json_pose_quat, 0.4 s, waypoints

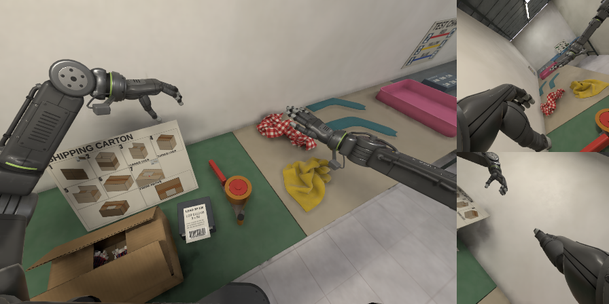R 576 -217 1039, 50 50 -71, 50 51 71, 25, tips 47 87 62, 22 121 81, 4 129 85, -14 121 83, -34 104 71. L 537 177 1160, 18 -36 -92, -50 77 -40, 62, tips 13 -2 105, 17 -77 106, 4 -77 106, -10 -77 103, -23 -77 91. Base. Camera 130 2 1448, 66 1 -75, 2 -100 0
{"right": {"position": [0.576, -0.217, 1.039], "rotation": [0.148, 0.350, 0.855, 0.352], "gripper": 0.025, "thumb": [0.047, 0.087, 0.062], "index": [0.022, 0.121, 0.081], "middle": [0.004, 0.129, 0.085], "ring": [-0.014, 0.121, 0.083], "little": [-0.034, 0.104, 0.071]}, "left": {"position": [0.537, 0.177, 1.160], "rotation": [0.039, -0.275, 0.940, -0.200], "gripper": 0.062, "thumb": [0.013, -0.002, 0.105], "index": [0.017, -0.077, 0.106], "middle": [0.004, -0.077, 0.106], "ring": [-0.010, -0.077, 0.103], "little": [-0.023, -0.077, 0.091]}, "base": [0.000, 0.000, 0.000]}

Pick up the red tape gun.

{"right": {"rotation": [0.147, 0.350, 0.855, 0.353], "thumb": [0.047, 0.087, 0.063], "index": [0.022, 0.122, 0.080], "middle": [0.004, 0.128, 0.086], "ring": [-0.015, 0.122, 0.081]}, "left": {"position": [0.561, 0.108, 1.021], "rotation": [-0.010, -0.222, 0.972, -0.075], "index": [0.018, -0.077, 0.106], "little": [-0.023, -0.078, 0.090]}}
